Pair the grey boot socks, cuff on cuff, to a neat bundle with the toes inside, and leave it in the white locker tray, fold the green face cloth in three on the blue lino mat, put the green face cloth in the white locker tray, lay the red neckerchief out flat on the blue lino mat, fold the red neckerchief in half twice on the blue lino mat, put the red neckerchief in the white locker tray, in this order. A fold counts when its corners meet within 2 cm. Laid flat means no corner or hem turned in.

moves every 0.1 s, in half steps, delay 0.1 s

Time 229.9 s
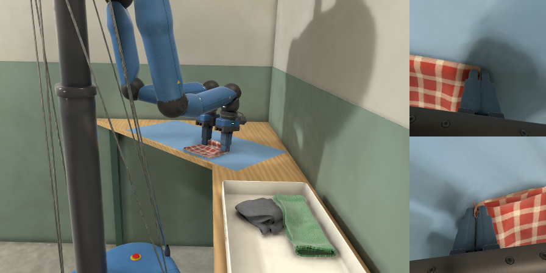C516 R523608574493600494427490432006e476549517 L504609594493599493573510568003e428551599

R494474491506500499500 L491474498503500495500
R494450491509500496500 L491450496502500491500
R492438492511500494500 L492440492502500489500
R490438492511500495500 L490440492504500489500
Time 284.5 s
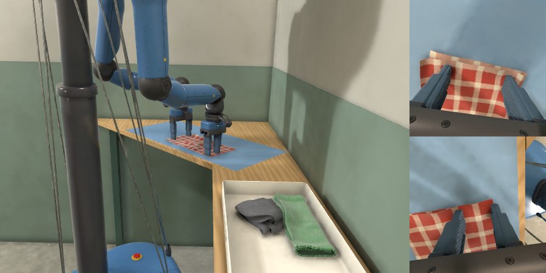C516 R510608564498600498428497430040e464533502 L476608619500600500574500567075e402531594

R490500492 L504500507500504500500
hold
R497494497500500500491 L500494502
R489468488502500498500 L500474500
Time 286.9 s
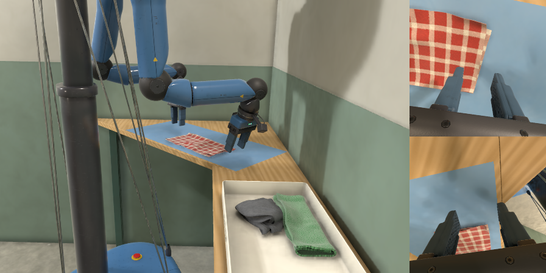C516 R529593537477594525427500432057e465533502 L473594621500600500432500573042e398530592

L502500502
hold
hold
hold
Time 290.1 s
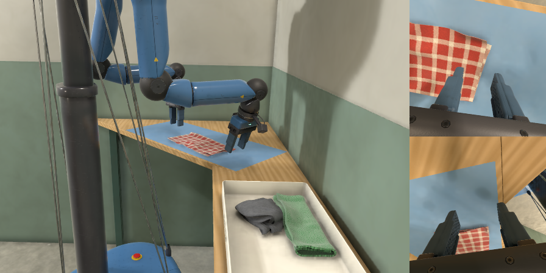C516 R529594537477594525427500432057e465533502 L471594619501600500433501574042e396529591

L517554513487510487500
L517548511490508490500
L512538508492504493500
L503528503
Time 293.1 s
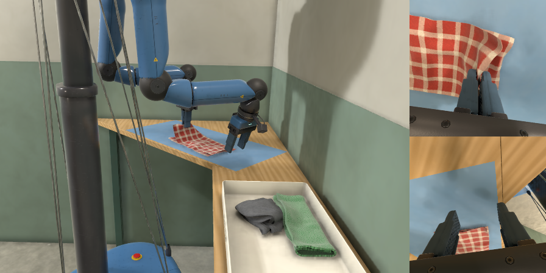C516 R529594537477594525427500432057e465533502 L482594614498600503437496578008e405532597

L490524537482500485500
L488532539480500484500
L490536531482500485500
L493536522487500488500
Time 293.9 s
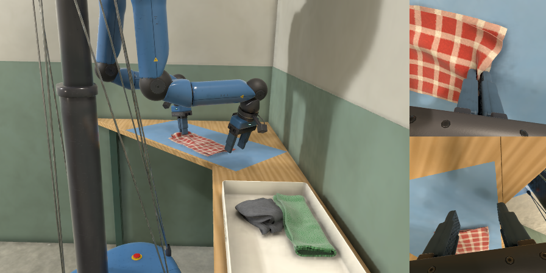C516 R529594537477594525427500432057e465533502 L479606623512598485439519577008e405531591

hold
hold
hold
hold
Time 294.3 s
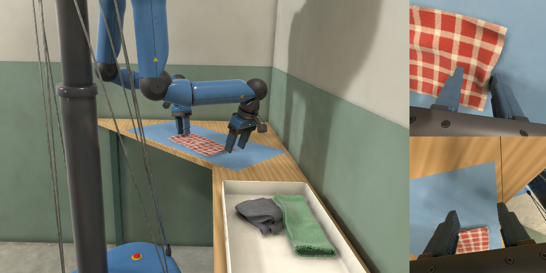C516 R529594537477594525427500432057e465533502 L479606623512598486439519577042e405531591

L500496500
L496482501508500507500
L490468500518500515500
L485462497520500516500
L482460494518500515500
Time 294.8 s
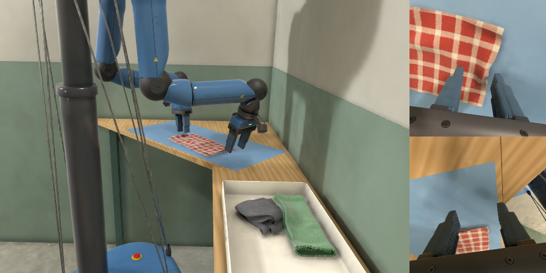C516 R529594537477594525427500432057e465533502 L478602623507599492438510578042e403531592

L470464484
L462468478
L474482485500500500500
L490494494
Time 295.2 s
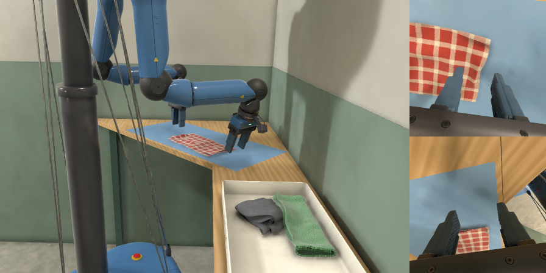C516 R529594537477594525427500432057e465533502 L472594620500600500437500578042e397530591

hold
hold
L532498468
L562496437
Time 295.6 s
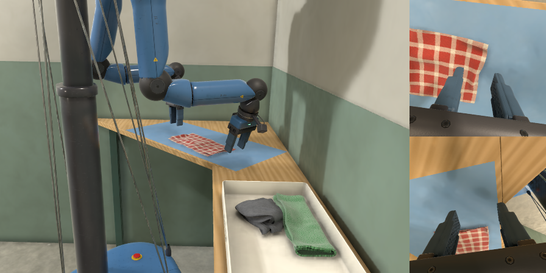C516 R529594537477594525427500432057e465533502 L471593619500600500437500578042e396529591

L572496425
L572496425
L571496423
L571498423498500500503
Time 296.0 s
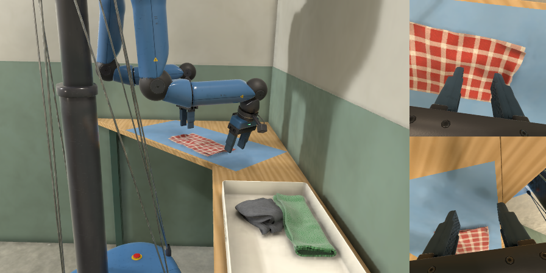C516 R529594537477594525427500432057e465533502 L485592604500600501438500578042e405532599

L569500423
L569502423500500500504
L569504423
L569506421498500498503
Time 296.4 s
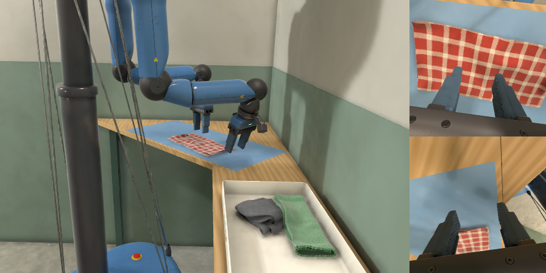C516 R529594537477594525427500432057e465533502 L501593587500600501437499578046e422533600

L569506421
L564506429
L539502455
hold
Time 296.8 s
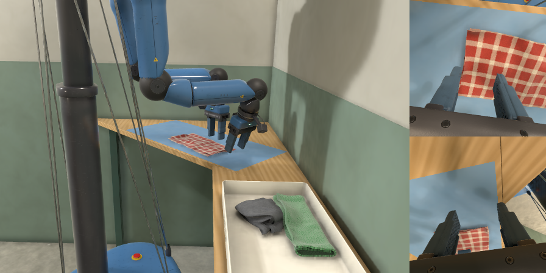C516 R529594537477594525427500432057e465533502 L515594571500600501437499578049e439531594

hold
hold
hold
hold
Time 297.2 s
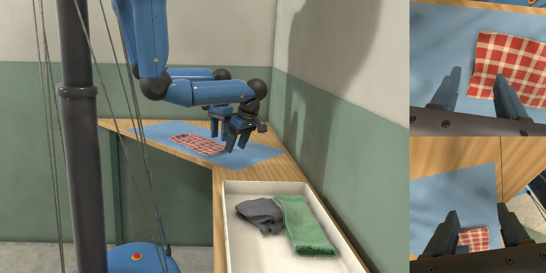C516 R529594537477594525427500432057e465533502 L517594569500600500437500578049e441530593

L501526506508500507500
L502550510515500511503
L502554510515500511500
L502548508512500510500
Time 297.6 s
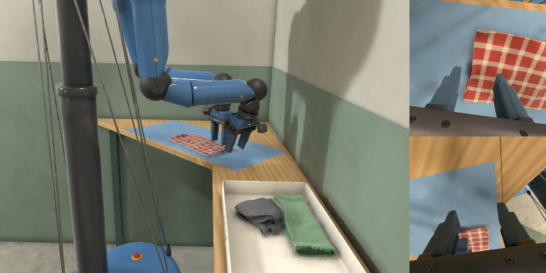C516 R529594537477594525427500432057e465533502 L517598570497600504438495578049e444529592

L499536506
L498524502
L498514500
L498508500500500500493
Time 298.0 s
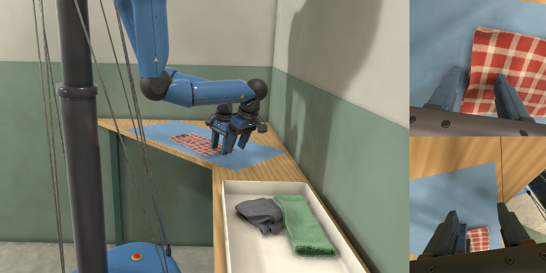C516 R529594537477594525427500432057e465533502 L517608571491599511438486577051e450527590

L495508503
L493508508502500502484
L490508510
L487508513503500503490
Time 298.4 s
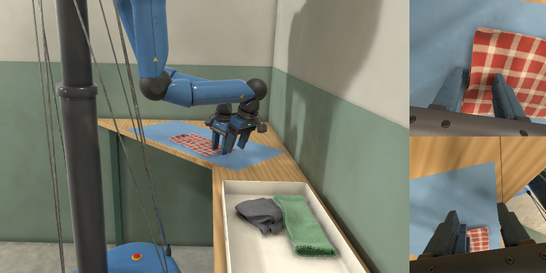C516 R529594537477594525427500432057e465533502 L517608571492599510438487577038e449527590

L485508516
L485508518503500503490
L485508518
L487508515505500503490
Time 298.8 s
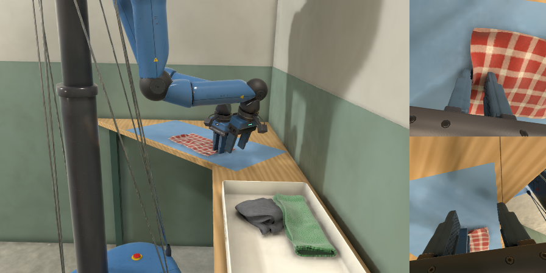C516 R529594537477594525427500432057e465533502 L516608573491599511438486577020e448528591

L487508515
L487508513503500503494
L488508511502500502494
hold
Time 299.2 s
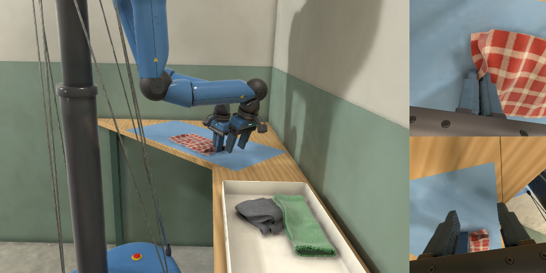C516 R529594537477594525427500432057e465533502 L515608574491599512438485577005e447528591

hold
hold
hold
hold
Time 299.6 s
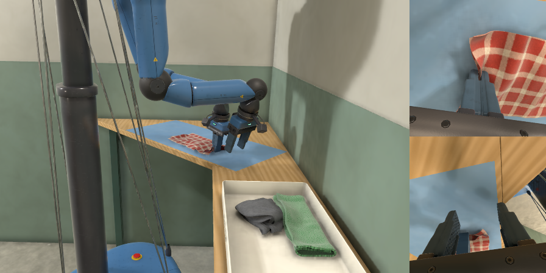C516 R529594537477594525427500432057e465533502 L514609575491599512438485577002e446528591

hold
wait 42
L495502505500500500500
L490478512492500493500
L487450517483500487500
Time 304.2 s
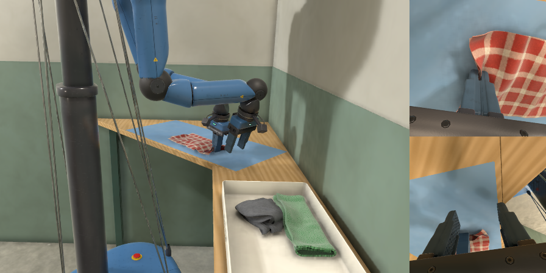C516 R529594537477594525427500432057e465533502 L514609575491599512438485577002e446529592

L483434518481500486500
L483436518482500485500
L490460510490500490500
L498486502
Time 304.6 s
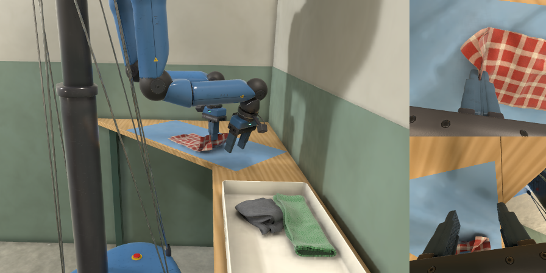C516 R529594537477594525427500432057e465533502 L511596579501600499437501578002e432532597

hold
hold
hold
L498498500
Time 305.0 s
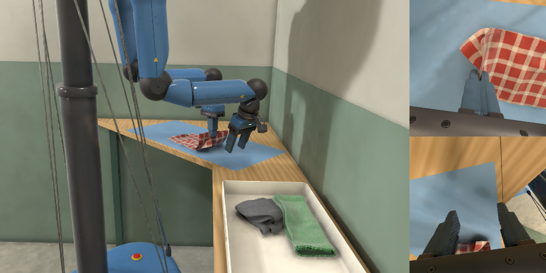C516 R529594537477594525427500432057e465533502 L511595579502600498438503578002e431532598

hold
hold
hold
L479478527496500499500
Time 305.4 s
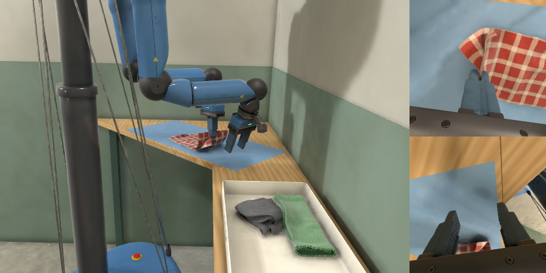C516 R529594537477594525427500432057e465533502 L510594579503600498438503578002e431532598

L459456554495500497500
L447458567495500495500
L442468570495500495500
L440484573495500497500
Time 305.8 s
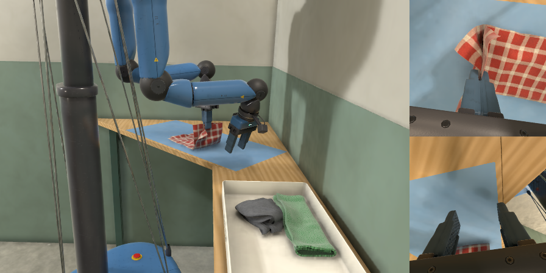C516 R529594537477594525427500432057e465533502 L503588589505600494438507578002e421533600

L443500574495500497500
L444516572495500497500
L447530567495500497500
L457540557497500497500
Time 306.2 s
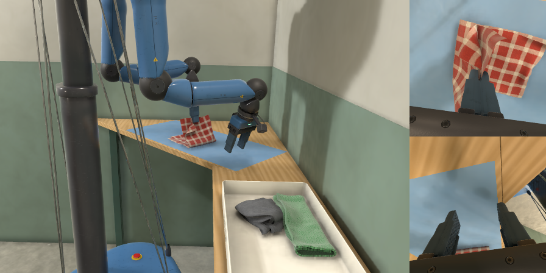C516 R529594537477594525427500432057e465533502 L490587605508599490438513577002e407532598

L465546545497500497500
L474546532497500497500
L484544520
L487544515498500498500
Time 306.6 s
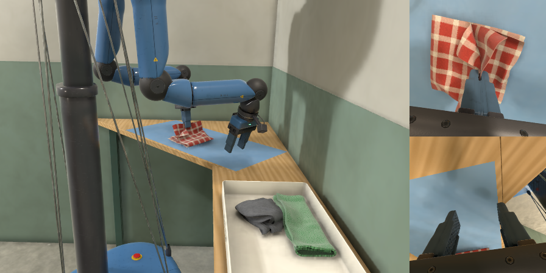C516 R529594537477594525427500432057e465533502 L483596615511599486439517577002e403531593

L488542513498500498500
L493526508
hold
hold
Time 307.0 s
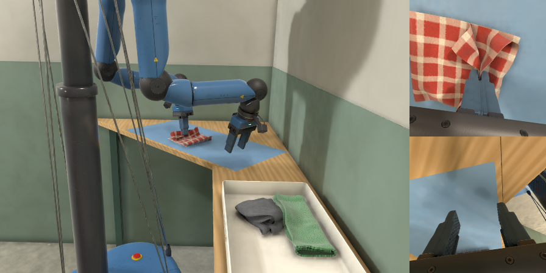C516 R529594537477594525427500432057e465533502 L481605618511598485439519577002e403531592

L498498500
hold
hold
hold
L519472484504504501500
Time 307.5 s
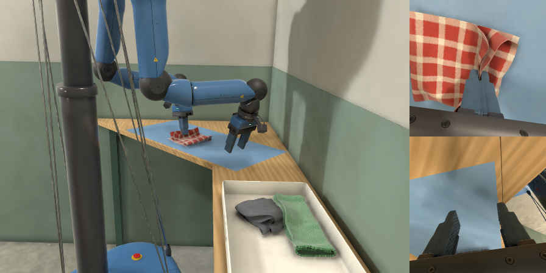C516 R529594537477594525427500432057e465533502 L480604618512598485439519577002e403531592

L536442468509506504500
L540432460510508506500
L535442466507508505500
L511482494500504500500
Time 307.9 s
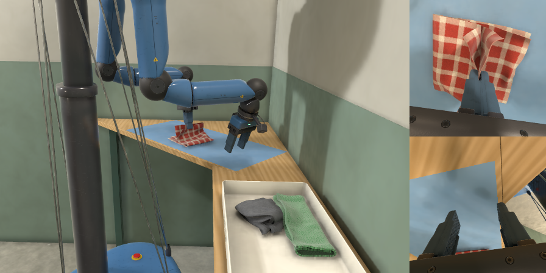C516 R529594537477594525427500432057e465533502 L486595612509599490442513580002e405532596

L487524523493502495500
L478544529490500494500
L481544525
L483542518497500497500
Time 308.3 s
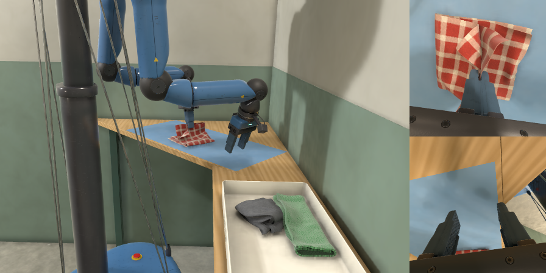C516 R529594537477594525427500432057e465533502 L486597614510599487443516581002e405532595

L487540515
L492524508
L498508502500500500500
hold
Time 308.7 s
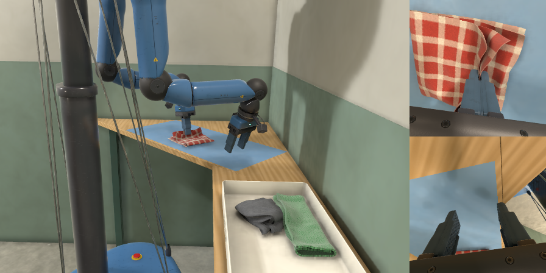C516 R529594537477594525427500432057e465533502 L483604617512598486444518581002e405531593

hold
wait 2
L500498500500500500540
L500498500500500500540
L500500500500500500540
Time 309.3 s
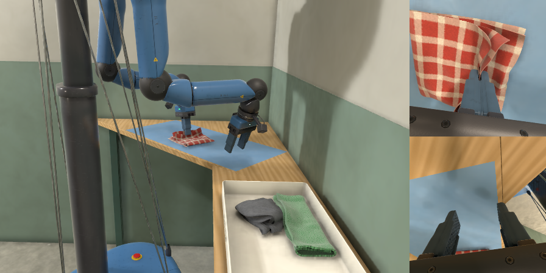C516 R529594537477594525427500432057e465533502 L483605618512598486444519581002e405531593

L500500500500500500540
L500500500500500500539
hold
hold
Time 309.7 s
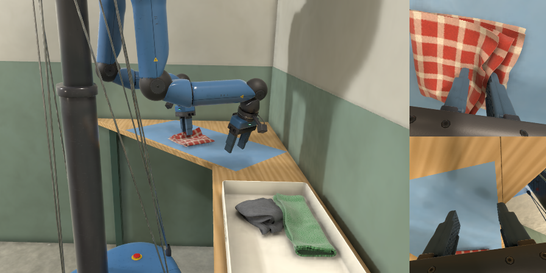C516 R529594537477594525427500432057e465533502 L483605618512598486444519581035e405531593

hold
L498496500
L492486508508500507500
L485476518515500513500
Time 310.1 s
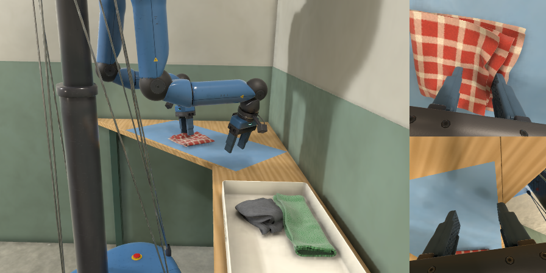C516 R529594537477594525427500432057e465533502 L483604618512598486444519581045e405531593

L482476522517500513500
L479480525515500511500
L478480513510500508500
L478478495508500507500
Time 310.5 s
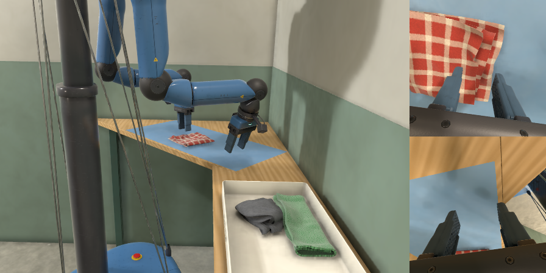C516 R529594537477594525427500432057e465533502 L479599622503600497443504582045e404531594

L480474474
L481470461
L490480474
L496494491
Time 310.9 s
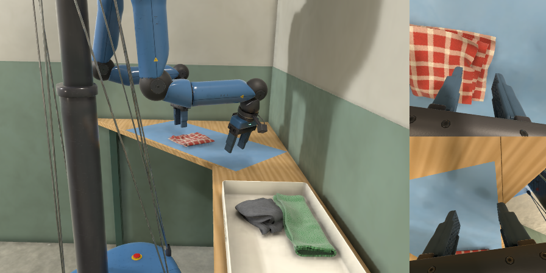C516 R529594537477594525427500432057e465533502 L475595619500600501443500582045e399530593

hold
hold
L488508521488496492496
L476514540478494484493
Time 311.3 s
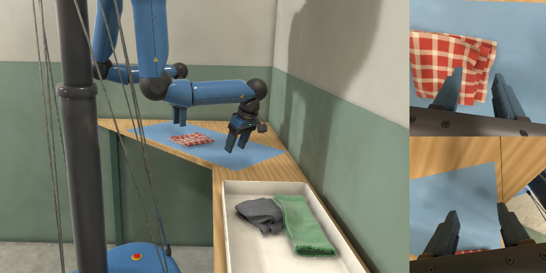C516 R529594537477594525427500432057e465533502 L474593616500600500443500582045e398530594

L469514546475492481500
L471514543477492480500
L483510526487494488500
L496502509
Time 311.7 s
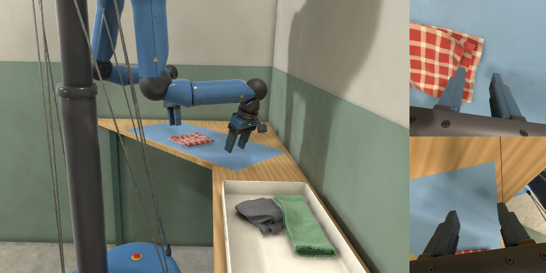C516 R529594537477594525427500432057e465533502 L469596626514598483440522577038e401529584

hold
hold
hold
hold
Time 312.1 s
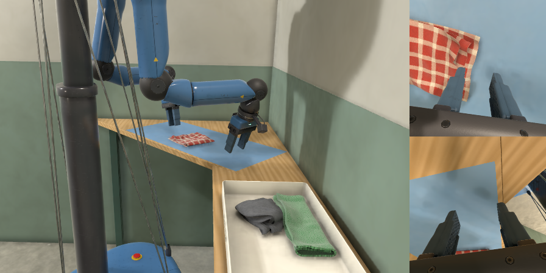C516 R529594537477594525427500432057e465533502 L468596627515597482439524576038e402529583

hold
L513508483513500512497
L527516465526500523500
L532516458533502528500
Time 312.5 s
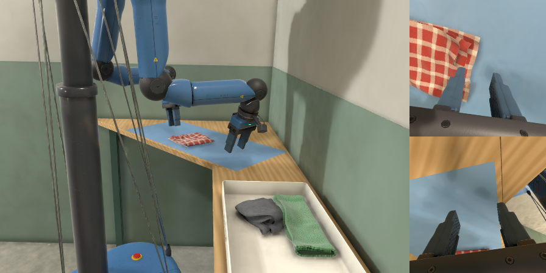C516 R529594537477594525427500432057e465533502 L469597625512598486438519577038e400529584

L532516458535502527500
L529518463529500522497
L519520475517500513500
L508522488505500505500
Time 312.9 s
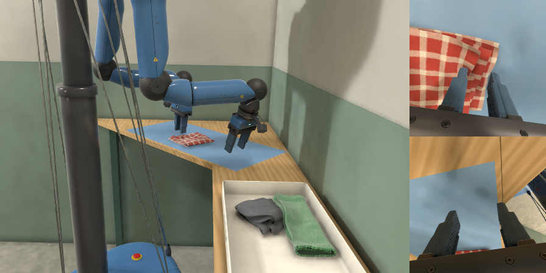C516 R529594537477594525427500432057e465533502 L476601617492599511438486578032e403531597

L501524496500500502500
L500522498
hold
L502502498500500498493
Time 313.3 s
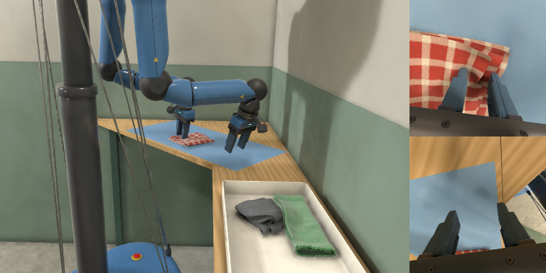C516 R529594537477594525427500432057e465533502 L477606615489598514439482577032e406532599

L503500495
L505500493500500500486
L507502492
L505502493500500500493
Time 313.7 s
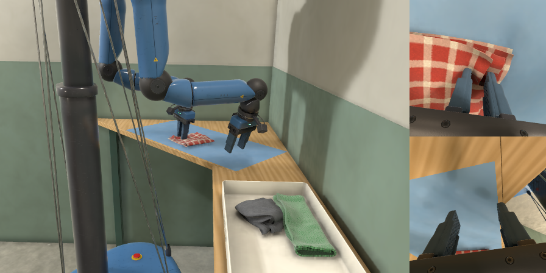C516 R529594537477594525427500432057e465533502 L477607614489598514439483577018e406532599

L505500493
L505500495500500500495
L503500497500500500489
hold
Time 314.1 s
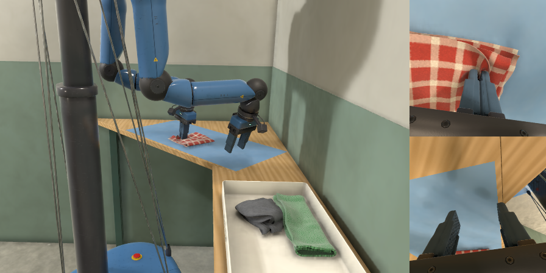C516 R529594537477594525427500432057e465533502 L479607613489598514439482577002e407532599

hold
L498494500495500497500
L497478505483500487500
L492468510473498477500
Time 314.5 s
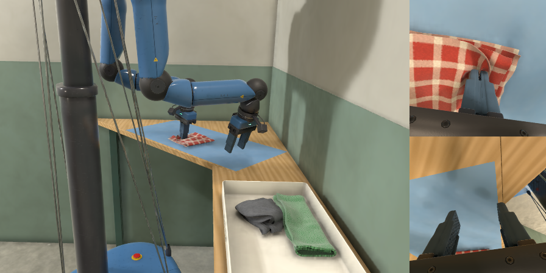C516 R529594537477594525427500432057e465533502 L479607613490599513439484577002e406532599

L485476518468494474500
L482494520473494477500
L485512518487496488500
L492520510
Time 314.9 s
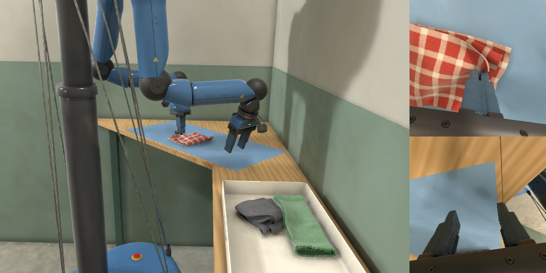C516 R529594537477594525427500432057e465533502 L476602616508599491436512576002e399530592

L497514505500500500500
hold
hold
hold
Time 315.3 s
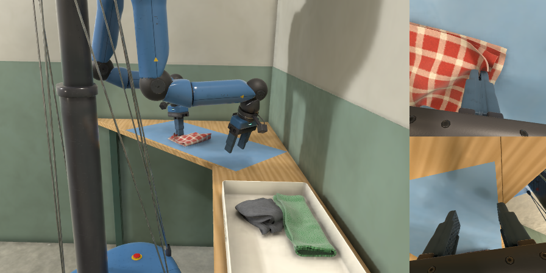C516 R529594537477594525427500432057e465533502 L475605617509599489436514575002e399530590

hold
L497498505500500500511
L494498510500500500525
L492498510
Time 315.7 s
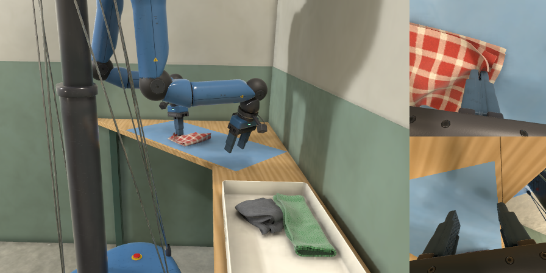C516 R529594537477594525427500432057e465533502 L475605618509599489436514575002e399530590

L492496508500500502500
L492482510508502507500
L494466510515504511520
L501460504515504511500
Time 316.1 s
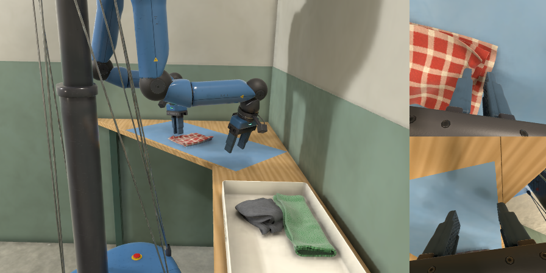C516 R529594537477594525427500432057e465533502 L473603620507599492436511576027e399530589

L510462498512504508516
L525464491505502505500
L532468487
L522480489
